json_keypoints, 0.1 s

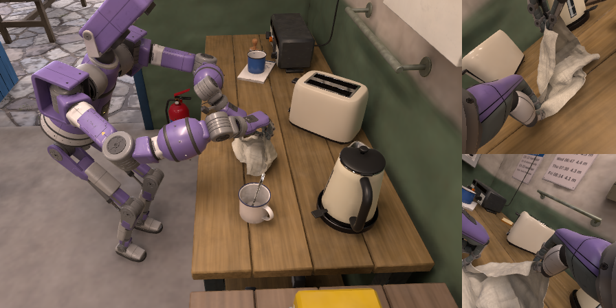R 711 -51 991, 25 40 -88, 54 70 47, 0, tips 15 43 123, 21 55 125, 4 53 124, -12 50 122. L 589 44 886, 1 0 -100, -97 -24 -1, 0, tips 16 -40 122, 17 -54 123, 7 -45 63, -10 -43 56. Camera 904 -934 1691, -25 71 -66, 95 32 -2
{"right": {"points": [681.1, -98.7, 1097.2, 705.3, -57.7, 986.6, 716.1, -43.7, 995.9], "thumb": [15.4, 43.5, 123.1], "index": [21.0, 55.3, 125.0], "middle": [3.7, 53.0, 124.1], "ring": [-12.3, 49.8, 121.6]}, "left": {"points": [587.6, 43.4, 1005.5, 579.7, 41.2, 885.4, 599.1, 46.0, 885.7], "thumb": [15.7, -40.1, 122.1], "index": [16.5, -54.3, 123.2], "middle": [6.9, -44.9, 62.8], "ring": [-10.2, -43.4, 55.8]}}

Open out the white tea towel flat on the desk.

{"right": {"points": [667.4, -94.8, 1113.2, 691.7, -53.8, 1002.6, 702.5, -39.8, 1012.0], "thumb": [17.8, 60.2, 116.0], "index": [20.0, 43.2, 120.0], "middle": [4.3, 50.2, 122.1], "ring": [-12.3, 49.7, 121.6]}, "left": {"points": [578.0, 59.1, 1034.5, 573.0, 57.8, 914.1, 593.2, 60.6, 915.0], "thumb": [17.7, -55.1, 116.1], "index": [19.0, -40.2, 117.1], "middle": [6.9, -45.0, 62.8], "ring": [-10.2, -42.6, 55.6]}}
